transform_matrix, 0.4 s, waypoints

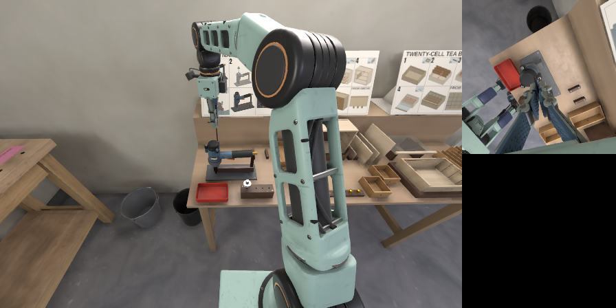R 554 210 1107, 0 -1 -100, 98 -18 0, 3. Base. Camera 2 136 1472, 72 1 -70, 2 -100 0
matrix: 0.183 0.983 -0.004 0.554 0.983 -0.183 -0.012 0.210 -0.012 -0.001 -1.000 1.107; gripper: 0.003
base: 0.000 0.000 0.000

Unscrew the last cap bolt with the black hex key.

matrix: -0.670 0.742 -0.007 0.551 0.742 0.670 -0.011 0.208 -0.003 -0.013 -1.000 1.105; gripper: 0.000
